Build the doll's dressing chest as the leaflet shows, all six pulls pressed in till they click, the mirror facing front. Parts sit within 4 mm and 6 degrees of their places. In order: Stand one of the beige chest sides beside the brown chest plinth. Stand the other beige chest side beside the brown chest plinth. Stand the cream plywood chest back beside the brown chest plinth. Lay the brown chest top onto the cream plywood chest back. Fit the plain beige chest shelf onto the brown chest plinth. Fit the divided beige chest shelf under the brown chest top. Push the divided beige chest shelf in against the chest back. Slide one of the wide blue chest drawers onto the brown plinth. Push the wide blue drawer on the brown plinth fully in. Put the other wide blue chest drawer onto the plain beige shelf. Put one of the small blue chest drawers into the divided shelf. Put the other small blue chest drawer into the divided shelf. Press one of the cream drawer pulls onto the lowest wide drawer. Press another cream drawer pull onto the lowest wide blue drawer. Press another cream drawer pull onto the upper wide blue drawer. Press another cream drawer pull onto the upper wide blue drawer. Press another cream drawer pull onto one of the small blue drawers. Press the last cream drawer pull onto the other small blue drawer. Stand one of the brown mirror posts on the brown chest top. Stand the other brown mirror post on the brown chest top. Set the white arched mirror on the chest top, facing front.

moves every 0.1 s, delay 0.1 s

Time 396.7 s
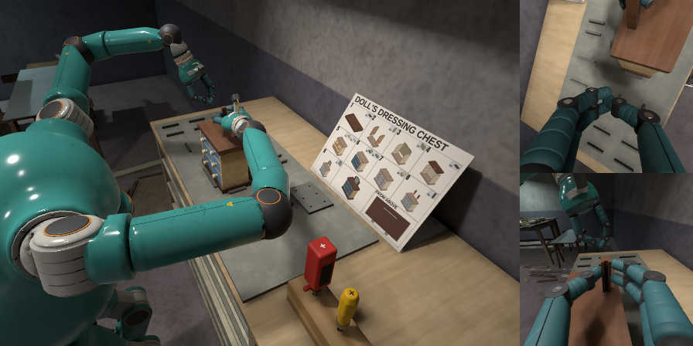C537 R475616486460519590591499540011t500486646i512514647m488514647e506606359 L459621517541591497431529434000t500503643i512499645m488501644e361578516

Rt500496500i500504500m500504500
Rt500490500i500510500m500510500
Ri500508500
Rt500494500m500506500
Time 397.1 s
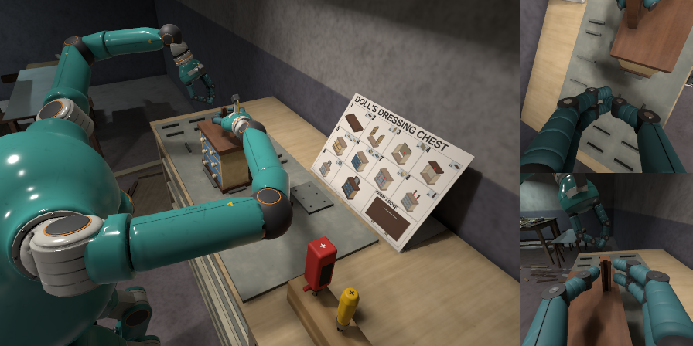C537 R475616486460519590591499540025t500479646i512521647m488520647e506606359 L459621517541591497431529434000t500503643i512499645m488501644e361578516

hold
R500499500 L500499500
R500496499 L501492499498495501500t500494496i500504497m500502498
R501492499 L502483498496489501500t500508500i500491500m500489501
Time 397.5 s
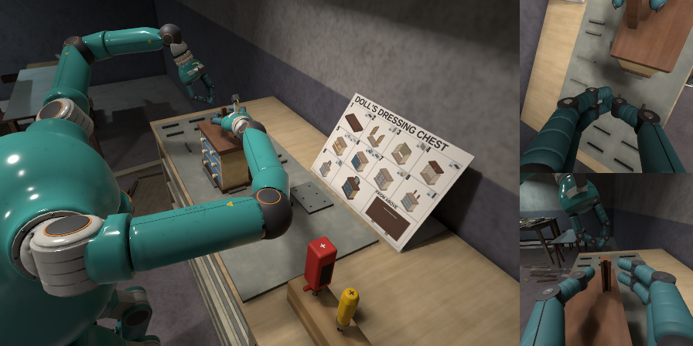C537 R475616486460519590591499540032t500475646i512524647m488524647e507605359 L459620517541591497432529433000t500503643i512499645m488501644e361577516

R501486498500500499500 L503469496492480502500t500517502i500483501m500480502
R502482496 L503457495488473504500t500517503i500483502
R505482489499500496500 L505450492486468505500m500486502
R508486482498500493500 L507450490486465505500e526479495
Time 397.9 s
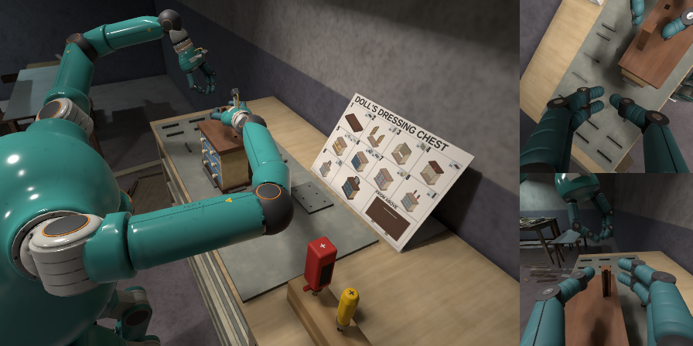C537 R476610485461520590591498540032t500475646i512524647m488524647e507599357 L460605515538592498457516411017t500518645i512484646m488484646e368573515

R511489476498500490500 L512456484486464505500e528476492
R512492471498500488500 L516465477486463505500i500499500e530476491
R514491466497499486500 L521476470487463505500e532479490
R515489462496499484500 L526485464487463505500e533479487
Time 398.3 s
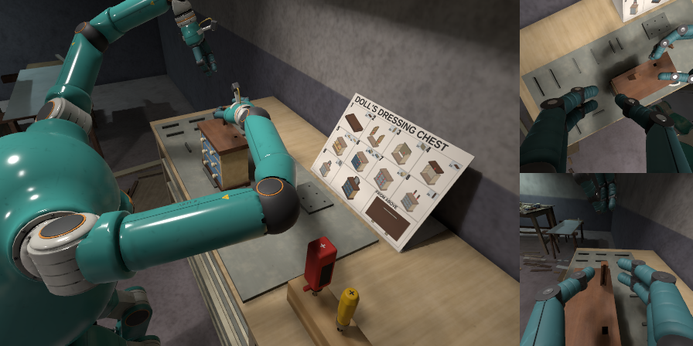C537 R481606474465528589590485540032t500475646i512524647m488524647e508588345 L466588507533594497509494401023t500521646i512480647m488480646e381563511

R515490460496499483500 L530494458488463505500
R515486460496498483500e495476463 L532497454488463505500
R514486460495497484500e493478466 L533500453489463505500e542488482
R512484460494497484500 L534500453489462505500
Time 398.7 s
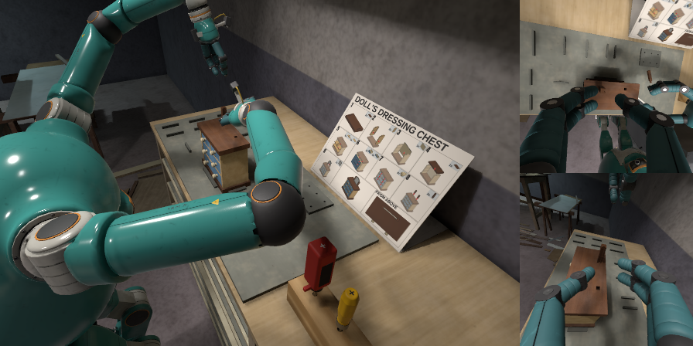C537 R487601457472541587583465544032t500475646i512524647m488524647e506578329 L478585489527596497559481422024t500521646i512480647m488480646e397555504

R512485460494496484500 L533502453489461505500
R511480461495496484500 L533498453490461505500
R511482461494496484500 L533500453491462505500
R511482461494496484500 L534500453492462505500e539488459
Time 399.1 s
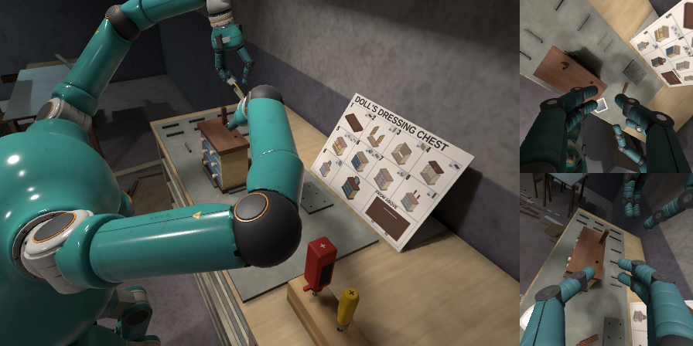C537 R492594439479554582570450551032t500475646i512524647m488524647e502573316 L493585469521598497593479470024t500521646i512480647m488480646e415551491

R511483461494495484500 L534500453492461505500e538490454
R511482460493495485500 L533500454493461505500
R511483460493495485500e487491478 L531502456494462505500
R511482461493494485500 L530504458494462505500
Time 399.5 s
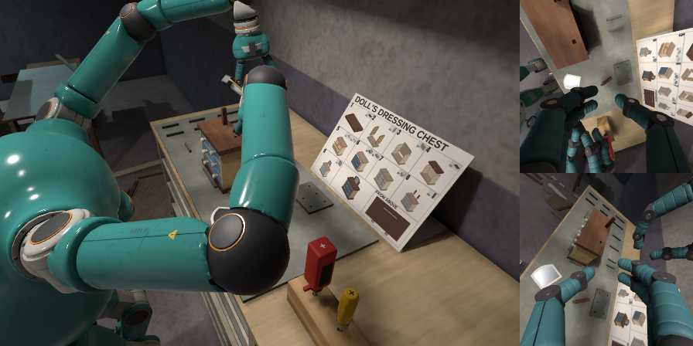C537 R497587422487565575554441560032t500475646i512524647m488524647e497569305 L507586448515599497595486527024t500521646i512480647m488480646e431548469

R510483461492494486500 L526512463494461505500
R511483461492494486500 L522522470495461505500
R511483462492493486500 L516533479496461505500
R511482462492493486500 L511541486497462505500
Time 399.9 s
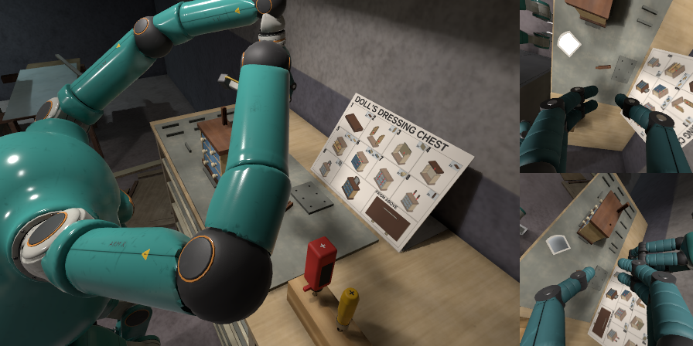C537 R502580404496574567534438571032t500475646i512524647m488524647e492568298 L517592433509600496566497575024t500521646i512480647m488480646e443555453

R511482462491493487500 L506549493497461506500
R511484462491493487500e490494490 L503554496497461506500
R512491466490492485500 L502556498498461505500
R513500472488491484500 L502557498498461505500
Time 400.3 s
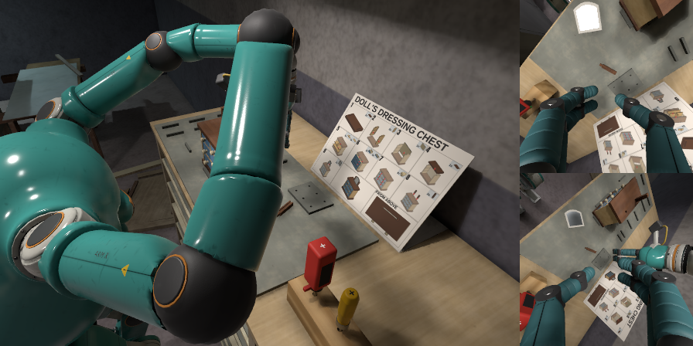C537 R507573388505582558513442581032t500475646i512524647m488524647e488566293 L519614430503600496514503599024t500521646i512480647m488480646e447562455

R513514485487490485500 L502557498499461506500e508518499
R513527498488490486500 L502557498500461506500
R511533508489491488500 L502556497500462506500
R509532512490492491500 L501554498500464505500
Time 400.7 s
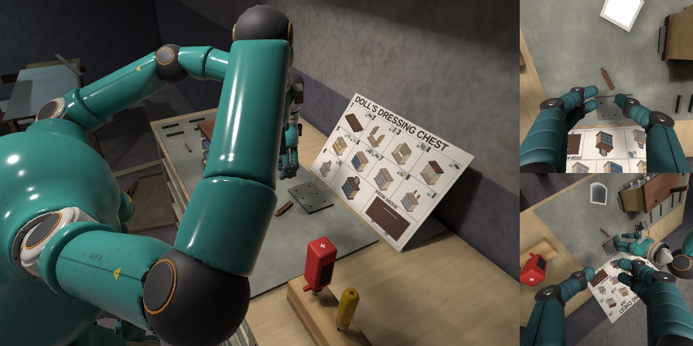C537 R513581383517588544490457590032t500475646i512524647m488524647e490567294 L520639429497600496458503591024t500521646i512480647m488480646e451571453

R506527512492494493500 L501545499500471504500
R505521509495496494500 L500537498500480503500
R503515506496497496500 L500528499500489501500
R502510504497498498500 L500521500
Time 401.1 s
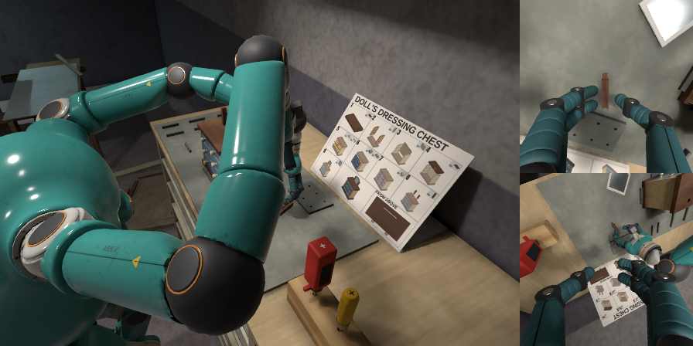C537 R516591387523590536478468592032t500475646i512524647m488524647e492568298 L520657428493600494427499568024t500521646i512480647m488480646e454580452

R501505502499499499500 L500511501
L500504500
hold
hold
